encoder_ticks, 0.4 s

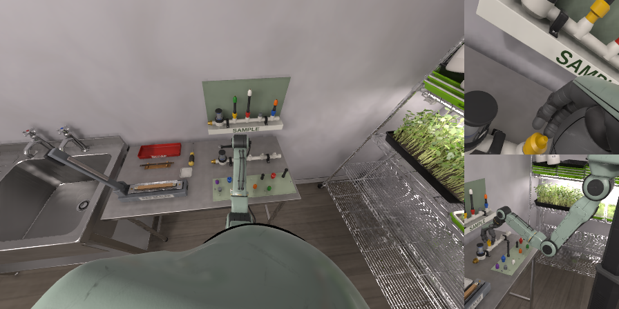R joints -23 22 95 -4 -80 5, 658 254 86, 0 0 -100, 96 29 0, 38, tips 19 27 149, 31 85 150, 7 84 150, -14 50 72. Torso joints 703. Base. Head 25 51. Camera 99 32 818, 57 27 -78, 42 -91 0
1785,2295,3133,2007,1135,2110,38,19,27,149,31,85,150,7,84,150,-14,50,72,703,0,0,2048,2332,2628

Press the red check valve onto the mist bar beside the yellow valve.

1789,2297,3147,2009,1119,2106,44,19,25,149,31,88,150,8,87,150,-14,49,79,703,0,0,2048,2331,2628
